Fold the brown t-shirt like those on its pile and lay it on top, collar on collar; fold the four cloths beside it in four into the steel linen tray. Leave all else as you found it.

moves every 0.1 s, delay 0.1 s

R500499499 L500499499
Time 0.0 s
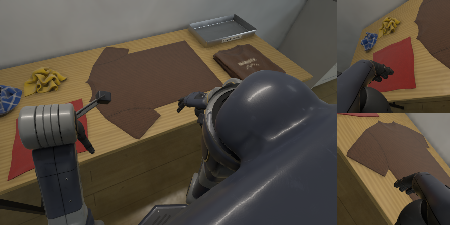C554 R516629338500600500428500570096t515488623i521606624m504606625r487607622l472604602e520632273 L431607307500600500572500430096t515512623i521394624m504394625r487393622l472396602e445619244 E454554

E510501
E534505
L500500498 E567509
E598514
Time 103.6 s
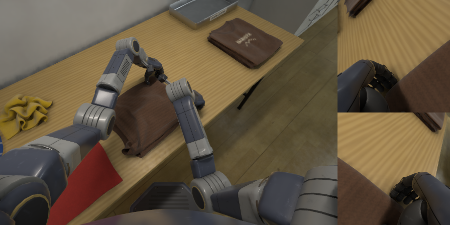C560 R516657345490599492571513569052t515513624i521580625m504580625r487581621l473583610e524625259 L477657387489599491423486437052t515487624i521420626m504420626r487419622l472417609e443604303 E500560

Lm500500499
Rt500504500i500497500m500497500r500497500l500498500 Lt500496500i500503500m500504500r500504500l500504500
Rt500505500i500495500m500495500r500495500l500497500 Lt500495500i500505500m500505500r500505500l500505500
Rl500497500 Lt500495500r500505500l500505500
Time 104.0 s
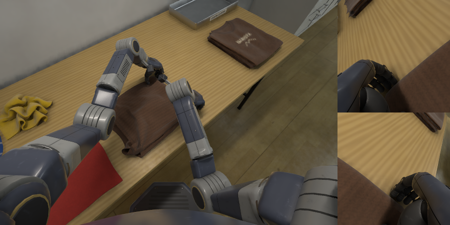C560 R516657345491599492571513569049t515514624i521580625m504577625r487578621l473581610e524625259 L477657387489599492423486437049t515486624i521421626m504423625r487422622l472421609e443604302 E500560

Rt500505500m500495500r500495500l500497500 Lt500495500i500505500m500505500r500505500l500505500
Ri500495500m500496500r500495500l500497500 Li500505500m500505500r500505500l500505500
Rt500505500m500495500l500497500 Lt500495500i500505500m500505500r500505500l500505500
Rt500499500m500495500r500496500l500497500 Lt500495500i500506500m500505500r500505500l500505500
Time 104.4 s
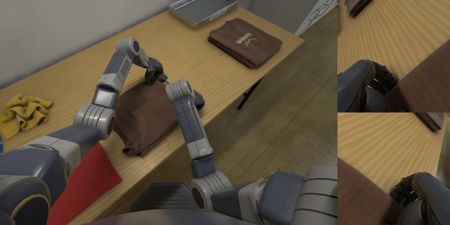C560 R516657345490599492571513569043t515516624i521576625m504572625r487572621l473577610e524625259 L477657387489599491423486437041t515483625i521426626m504428626r487429622l472427609e443604302 E500560

Ri500496500m500495500r500496500l500497500 Lt500495500i500506500m500505500r500505500l500505500
Rm500495500r500496500l500497500 Lt500494500i500506500m500506500r500505500l500505500
Rt500501500i500496500m500495500r500496500l500497500 Lt500493500i500506500m500506500r500505500l500505500
Ri500496500m500495500r500496500l500496500 Li500506500m500506500r500505500l500505500
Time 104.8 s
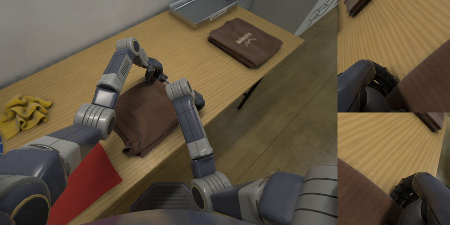C560 R516657345490599492571513569041t515514624i521574625m504566625r487568621l473574610e524625259 L477657387489599491423486437034t514482625i521432626m504434626r487435622l472433609e443604302 E500560

Rm500495500r500496500l500496500 Lt501498499i500507499m500506499r500505500l500505500
Ri500496500m500495500r500496500l500496500 Li500507499m500506499r500505500l500505500
Ri500496500m500495500r500496500l500495500 Li500506500m500506500r500506500l501505500
Rm500495500r500496500l500495500 Lm500505500r500506500l501505500
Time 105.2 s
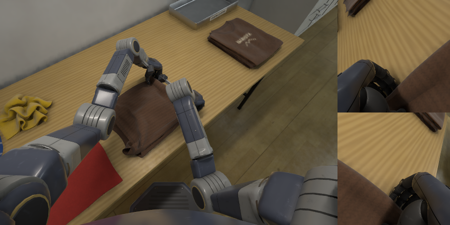C560 R516657345490599491571513569036t515515624i521571625m504560625r487563621l472569610e524625259 L477657386489599491423485438027t515482624i521439625m504441625r487441622l472439609e443604302 E500560

Ri500496500m500495500r500496500l500494500 Li500505500m500505500r500506500l500505500
Ri500496500m500495500r500496500l500494500 Li500506500m500506500r500506500l500505500
Rm500494500r500496500l500494500 Li500506500m500506500r500506500l500505500
Ri500496500m500494499r500496500l500494500 Li500507499m500506499r500506500l500505500
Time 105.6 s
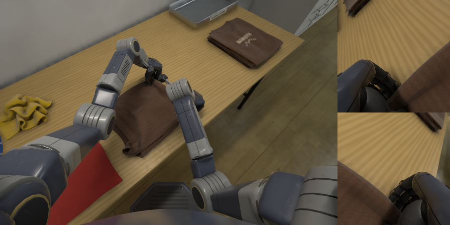C560 R516657345490599491571513569031t515515624i521567625m504555626r487558621l472561610e524625259 L477657386489599491423486438022t515483624i521444626m504447626r487448622l472445609e443604302 E500560

Ri500496500m500494499r500495500l500494500 Li500507499m500507499l500505500
Rm500494499r500495500l500494500 L499502499i500507499l500504500
Ri500496500m500495500r500495500l500494499 Lt500494500m500502499
Ri500496500r500495500l501494499 Lt501479497i499509497m500505497
